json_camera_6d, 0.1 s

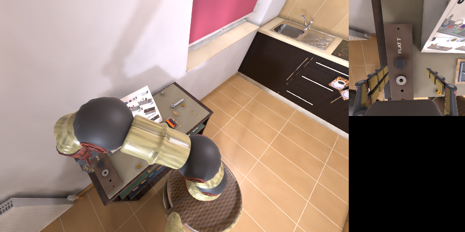R -433 270 774, 0 54 84, 75 -56 36, 110. Base. Camera 904, 1 -54 -84
{"arm": {"position": [-0.433, 0.270, 0.774], "rotation": [-0.667, -0.628, 0.402, 0.745, -0.564, 0.356], "gripper": 0.110}, "base": [0.000, 0.000, 0.000]}

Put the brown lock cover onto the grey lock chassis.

{"arm": {"position": [-0.445, 0.295, 0.779], "rotation": [-0.667, -0.629, 0.400, 0.745, -0.558, 0.365], "gripper": 0.110}, "base": [0.000, 0.000, 0.000]}
